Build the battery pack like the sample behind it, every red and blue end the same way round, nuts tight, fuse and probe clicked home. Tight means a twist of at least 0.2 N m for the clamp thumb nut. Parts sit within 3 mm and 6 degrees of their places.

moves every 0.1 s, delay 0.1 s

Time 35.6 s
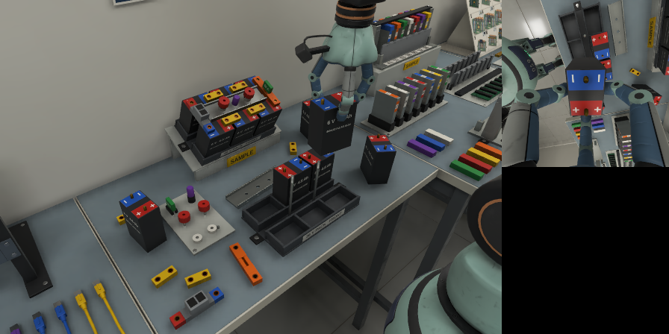C538 R542579393500600501503499600043t500469645i528517645m479513643e582479325

R494547487499489500500
R497550496499496501500
R499551500
R500546501
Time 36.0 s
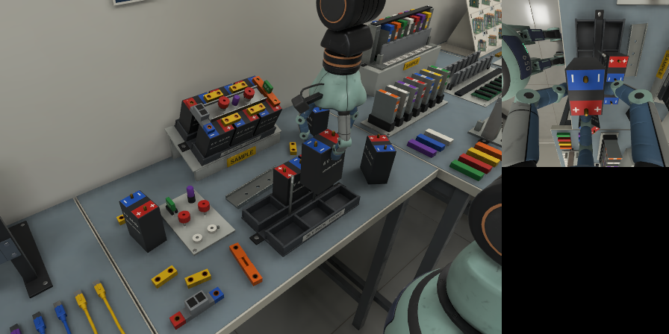C538 R539597386501600501484500599043t500469645i528516645m480513643e578480331

R501535500
R501522500m532480476
R500509500
hold
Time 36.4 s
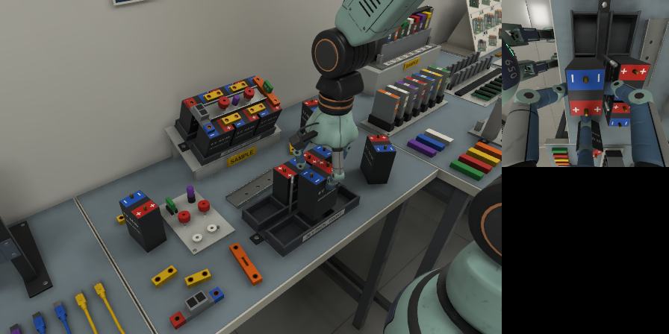C538 R539614386501600500484500599043t500469645i528516645m480513643e570483341

hold
hold
hold
R501499500499501501500
R502500501498502502500t500536480i460470468m531480477
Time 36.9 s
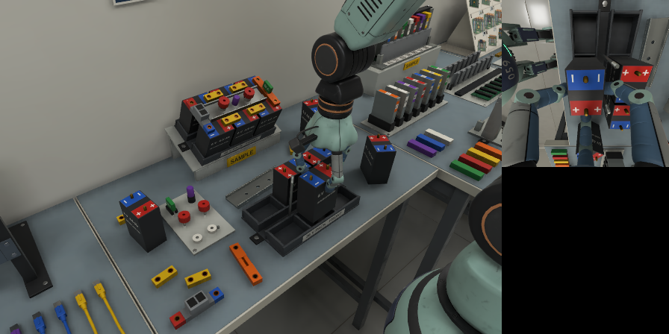C538 R539615386500600500484500599043t500468645i528516645m480513643e570483342

R502501501498502502500
R501502500
R500503499
R500503500
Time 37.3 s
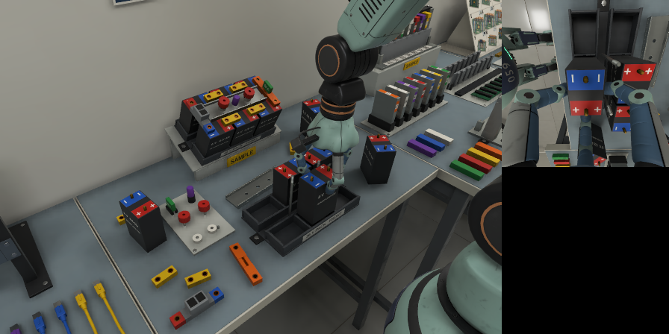C538 R540616386498600498486501599043t500469645i528516645m479513643e569483344

R500503500
R500503500
R500503500
R500503500499500501500m530480478
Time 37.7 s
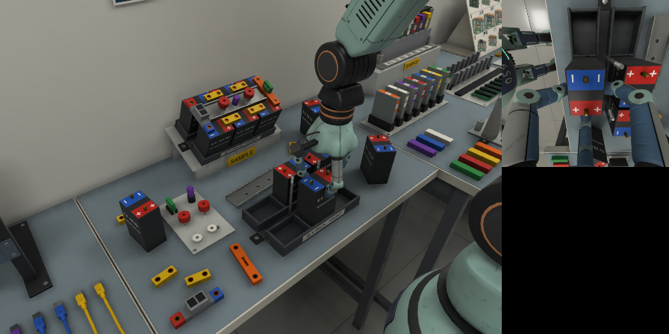C538 R540618386498600498486501599043t500468645i528516645m479513643e568484345

R500503500
R501503500
R501503500
R500503500
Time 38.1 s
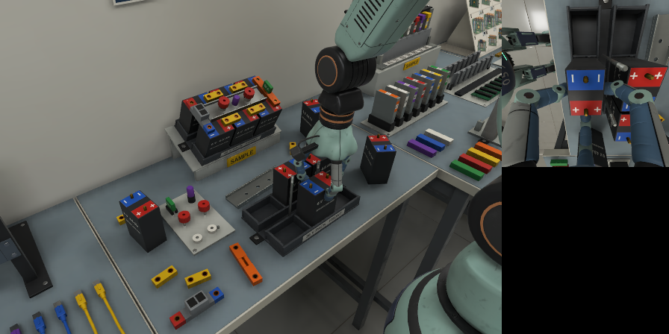C538 R540621386498600498486502599043t500468645i528516645m479513643e567485347

R500503500
R500503500
R500502500
Ri461470467m529480479
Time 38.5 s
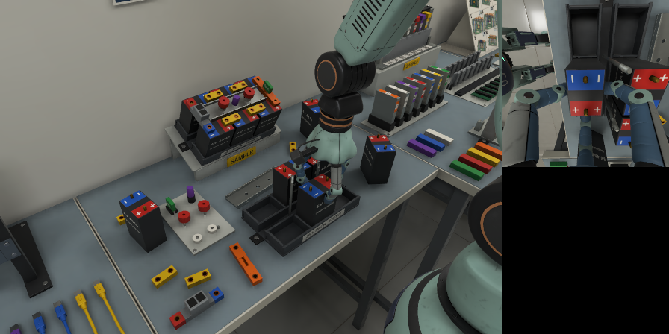C538 R540622386498600498486502599043t500468645i528516645m479513643e566486349

hold
hold
R500498500t500535481m529481480
hold
Rt500538479
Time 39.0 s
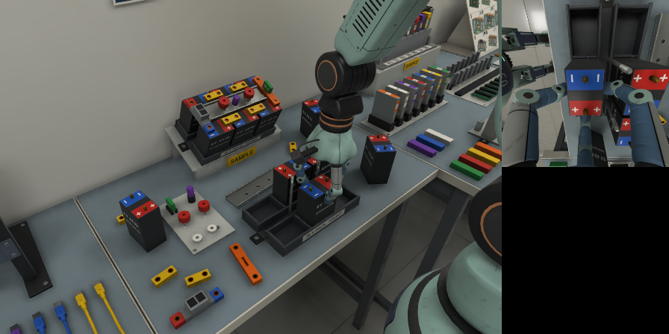C538 R540622386498600498486502599043t500468645i528516645m479512643e566486349

hold
R500498500
Rt500537480i461470467m528481481
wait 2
R500500500t500528487i469477479m521486488
Rt500509498i490492497m507496498
Rt500499500i501500500m499501500
Rt500497500i502501500m498501500
hold
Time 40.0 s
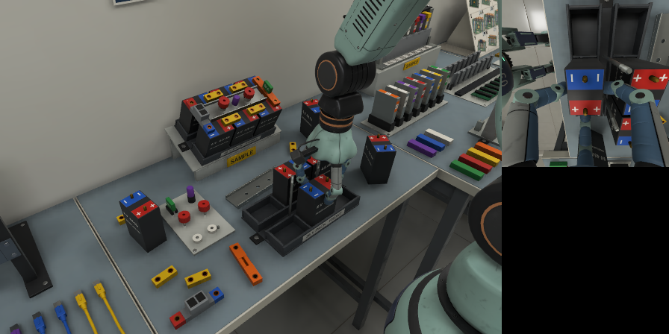C538 R540622386498600498486502599047t500465646i530517646m478513644e566486349

hold
Rt500496500i504502500m492504501
R500498500t500494501i505503501m490506502
R500495500i505503501m490506502
R500487500t500499501
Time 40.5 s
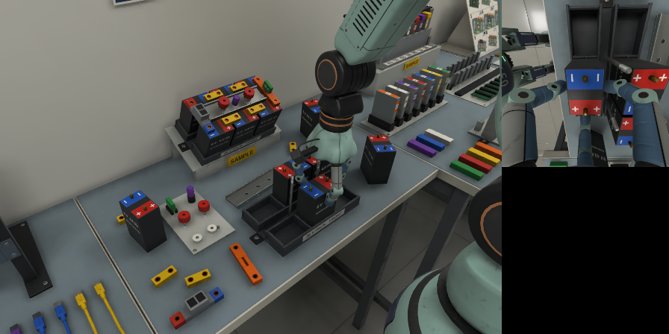C538 R540622386498600498486502599060t500460646i533519646m470517645e566486349

R502478502500499499500t500498500i505504501m495503501
R507469507501495499500i502502500
R514466515501490500500i501501500
R523477525500483500500
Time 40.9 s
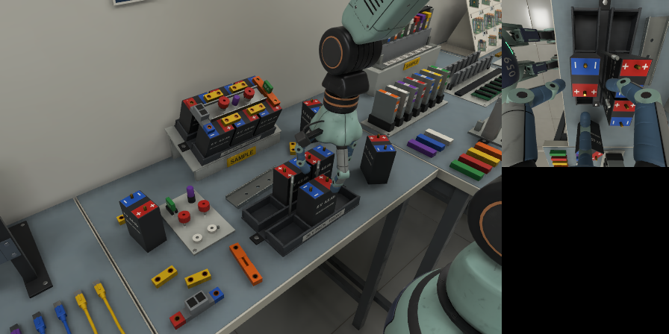C538 R542611388498600499481501598069t500457646i537522646m464521646e571483342

R530491533500478499500m499501500
R533500538501476499500
R535502539501474499500
R535504538501474499500
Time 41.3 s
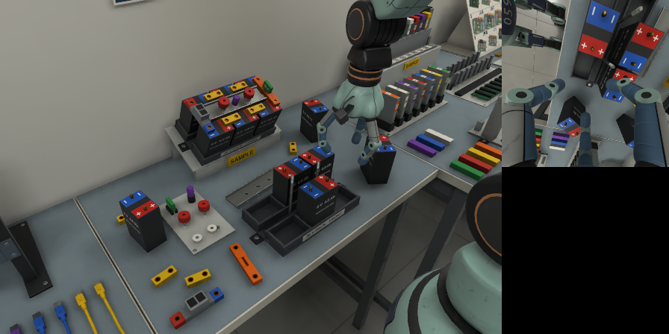C538 R555607402498600498451501587070t500457646i537522646m463521646e574483343

R535504538502475499500
R534504538502475499500
R532504536501476499500
R528504531501479498500
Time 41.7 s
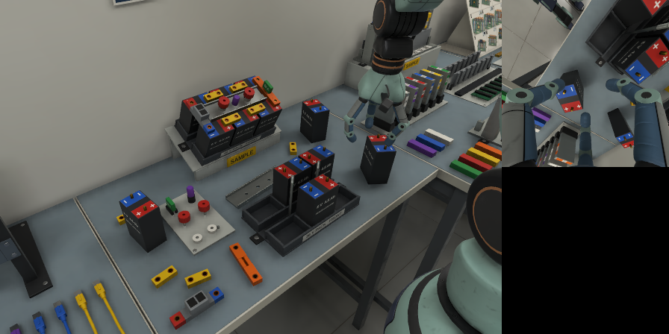C538 R570608418499600499422500563070t500457646i537522646m463522646e575486353

R522504524501484498500
R513507515501490499500
R506510507501495500500
hold
